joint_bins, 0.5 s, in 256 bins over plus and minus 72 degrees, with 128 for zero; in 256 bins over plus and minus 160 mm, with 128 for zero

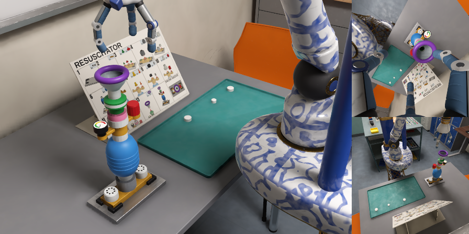R joints -68 17 -35 72 10 93 28, 391 296 470, 0 1 -100, 99 10 0, 106, tips 0 -61 147, 53 30 146, -53 31 146. Torso joints 521. Base. Camera -248 896 833, 54 -64 -55, -78 -63 -3

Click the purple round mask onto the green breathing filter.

115 100 133 157 112 122 143 191 128 128 128 128 128 128 128 128 128 128 128 128 128
